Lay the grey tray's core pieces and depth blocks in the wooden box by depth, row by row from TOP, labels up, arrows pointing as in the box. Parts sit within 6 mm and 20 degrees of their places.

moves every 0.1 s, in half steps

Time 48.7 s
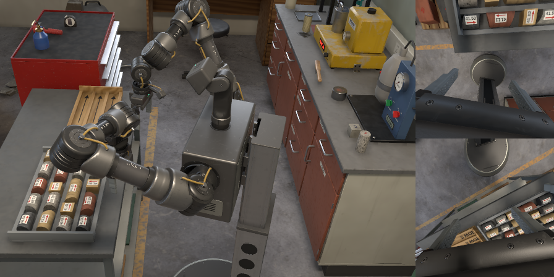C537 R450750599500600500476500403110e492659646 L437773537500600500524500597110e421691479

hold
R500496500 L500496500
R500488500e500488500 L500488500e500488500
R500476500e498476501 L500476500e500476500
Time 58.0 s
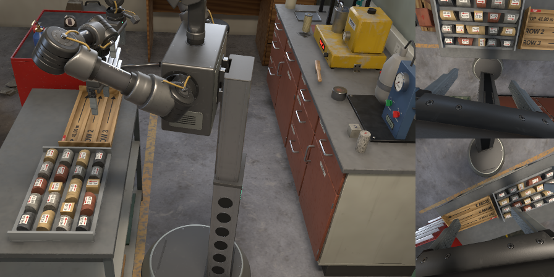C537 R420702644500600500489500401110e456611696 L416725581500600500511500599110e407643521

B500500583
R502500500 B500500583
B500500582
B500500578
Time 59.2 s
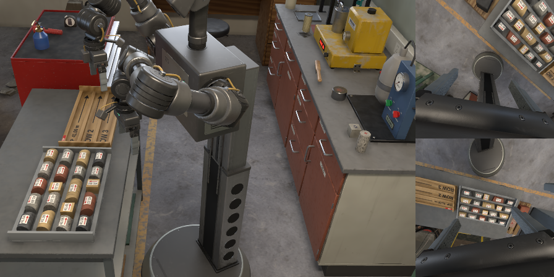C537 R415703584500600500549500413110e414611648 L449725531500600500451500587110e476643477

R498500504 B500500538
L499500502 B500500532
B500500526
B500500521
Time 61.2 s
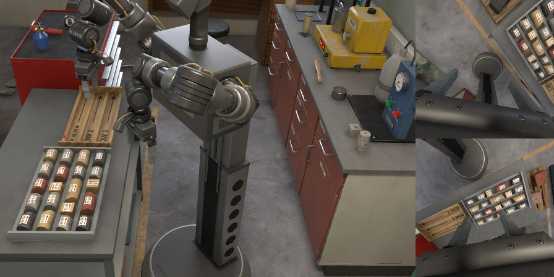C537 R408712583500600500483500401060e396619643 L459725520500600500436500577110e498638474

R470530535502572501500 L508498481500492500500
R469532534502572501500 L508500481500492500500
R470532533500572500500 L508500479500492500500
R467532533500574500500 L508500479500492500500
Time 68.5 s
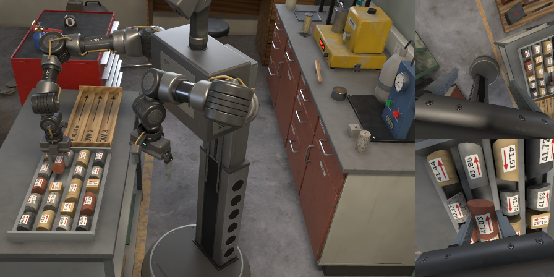C537 R364807593500600499600500504047e362701643 L469725499500600500416500555110e519640465

R493440576
R490468608
R488484621
R489496627e520490614
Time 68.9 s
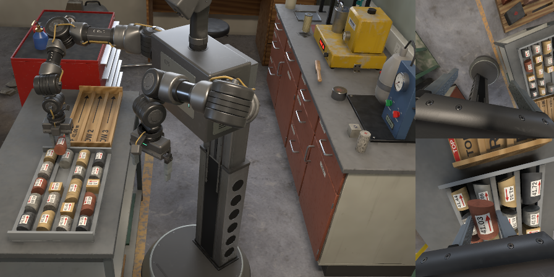C537 R362799612500600499600500504047e363695663 L469725499500600500416500555110e520640465

R490498622e529494615
R490500620e538506617
R491504621e546512615
R491512614
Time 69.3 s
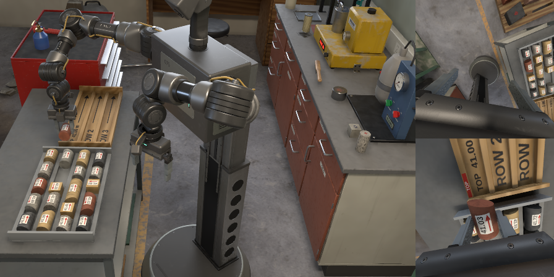C537 R360799640500600499600500504047e370695687 L469725499500600500416500555110e520641465

R491520604
R493528573
R496530541
R498520513
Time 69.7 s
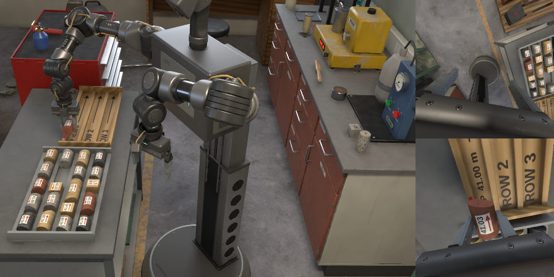C537 R358805654500600499600500505047e376698698 L469725499500600500416500555110e519640465

hold
hold
hold
hold
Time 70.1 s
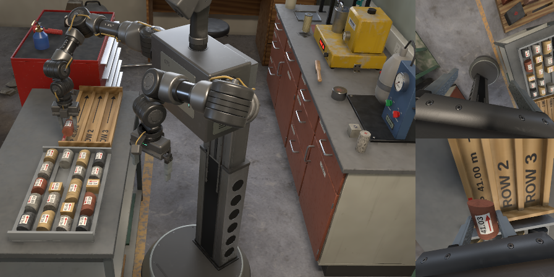C537 R358806653500600499600500504047e377698698 L469725499500600500416500555110e519640465

R502512501500502500500
R502526501
R502542501
R501548498
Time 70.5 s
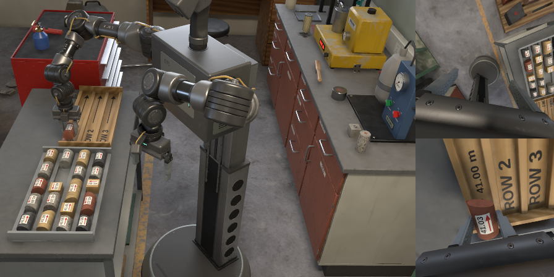C537 R358812654500600500600500504047e376700696 L469725499500600500416500555110e519640465

R501548498
R500542497
R501530496
R502520497
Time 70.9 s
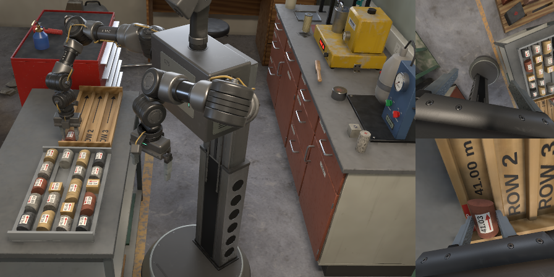C537 R358820653500600500600500504047e374705692 L469725499500600500416500555110e519640465

R501508498
hold
R501506498501500498500
L498500499
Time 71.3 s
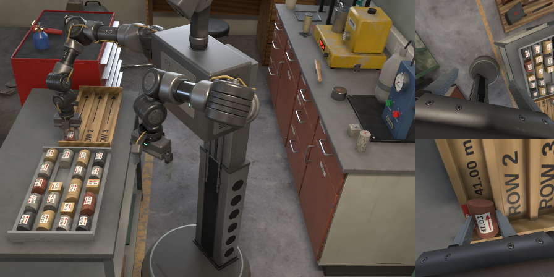C537 R359820653500600500600500504047e374705692 L470725499500600500416500555110e519640465

hold
R501504498
R501500498
R501500498501500498512
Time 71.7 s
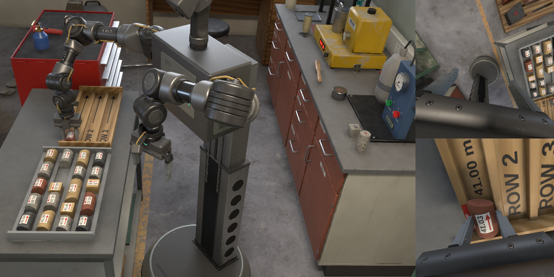C537 R359820653500600500600500503047e374705692 L470725499500600500416500555110e520640465

hold
hold
R500498503 L500500500
hold
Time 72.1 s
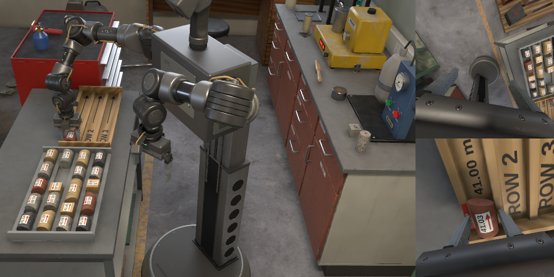C537 R359820653501600500600499504059e374705692 L470725499500600500416500555110e520640465

hold
hold
hold
hold
R501482498499500502500
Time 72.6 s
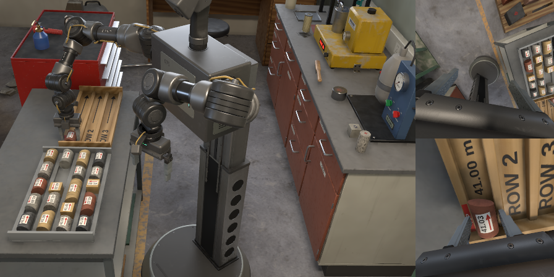C537 R358820653501600500600499504059e374705692 L469725499500600500416500555110e519640465

R500462500
R500444500
R502434497500496500500
R511442474500478500500
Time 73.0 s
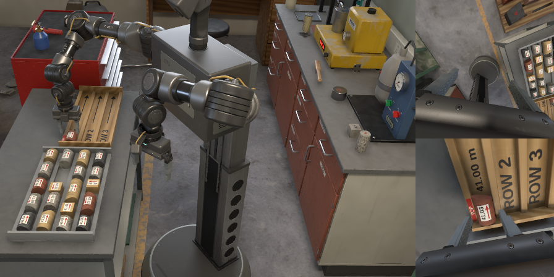C537 R359809652500600499600501506059e376701696 L469725499500600500416500555110e519640465

R522460452500456500500
R528478429500438500500
R531490421503432500500
R534496416500428500500
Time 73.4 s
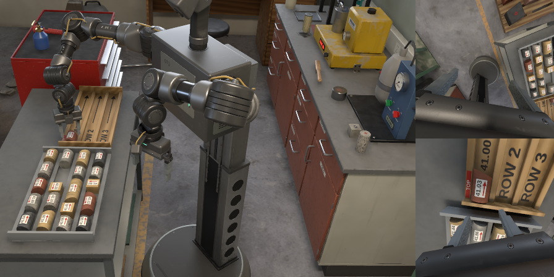C537 R364804638500600500588500547059e372699690 L469725499500600500416500555110e519640465

R536498418500426500500
R536498420500426500500e470500421
R536498418500426500500
R533500418500428500500
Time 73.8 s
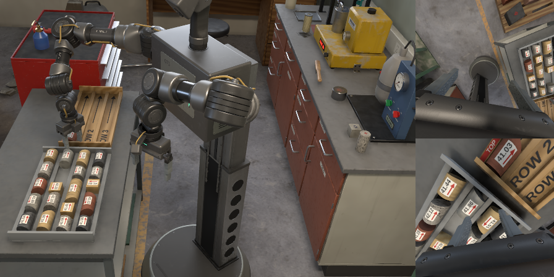C537 R372804621500600500552501585059e366700674 L469725499500600500416500555110e519640465

R533500418500428500500
R536500418500428500500
R535500419500428500500e488496406
R536500418500426500500
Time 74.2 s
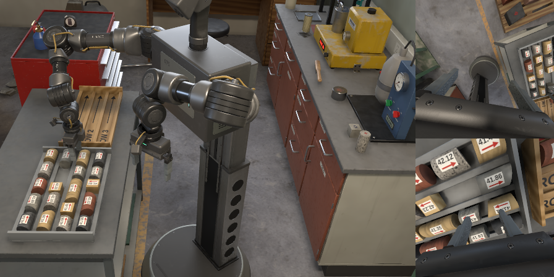C537 R379804605500600500503500600059e362701655 L469725499500600500416500555110e519640465

R533498418500426500500
R536500418500428500500
R536500418500428500500
R535500419500428500500
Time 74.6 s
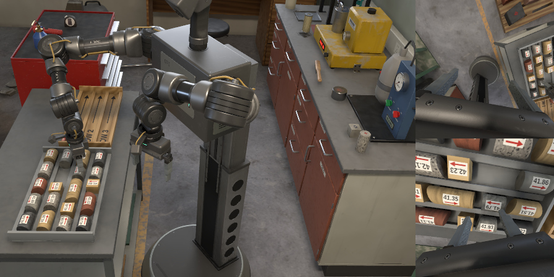C537 R385804590500600500459500591059e363701635 L469725499500600500416500555110e519640465

R533498418500426500500
R534498416498426499500e521492410
R536500418498426499500e527492409
R535500419500426500500e531492410
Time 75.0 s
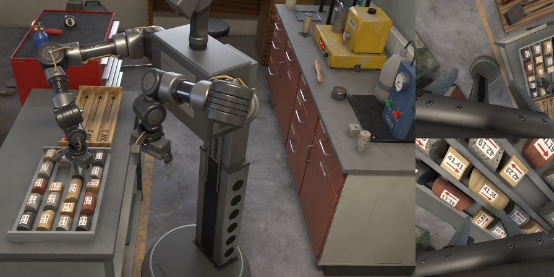C537 R393804571500600500415500553059e367700617 L469725499500600500416500555110e519640465

R533502418500428500500e535496415
R532506420500430500500e540494415
R532510427500434500500e540500425
R525516444500448500500e533508445
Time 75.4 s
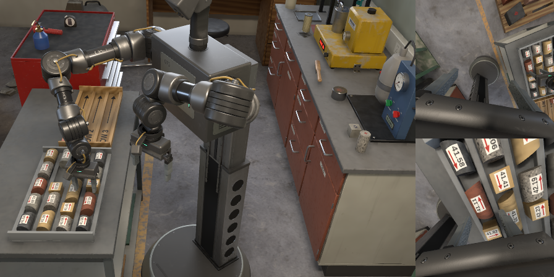C537 R399806555500600501400500507059e375699599 L470725499500600500416500555110e519641465

R518518461498464499500e525512461
R508516481
R502506494499494502500
hold
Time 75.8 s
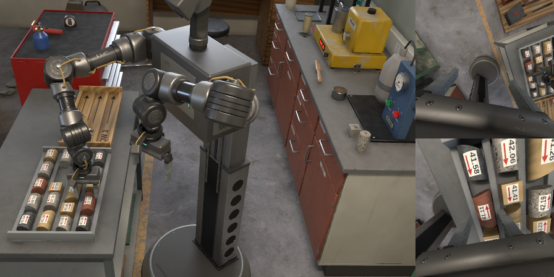C537 R401808551500600500400500496059e378701594 L469725499500600500416500555110e520641465

R499500502500500500500
hold
R500500500
R502508501
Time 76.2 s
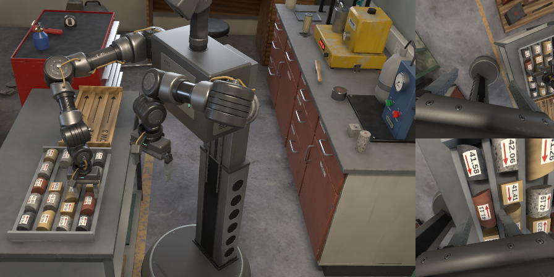C537 R401808552500600500400500495059e378701594 L469725499500600500416500555110e520641465

R502524501
R500540503499502502500
R500552503
R499552502
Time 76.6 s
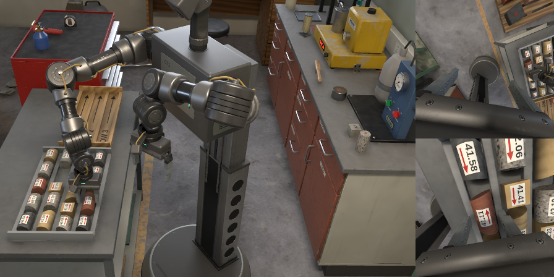C537 R401817552500600500400500496059e380706594 L470725499500600500416500555110e520641465

R500540500
R501522498e504524505
R502510501
hold
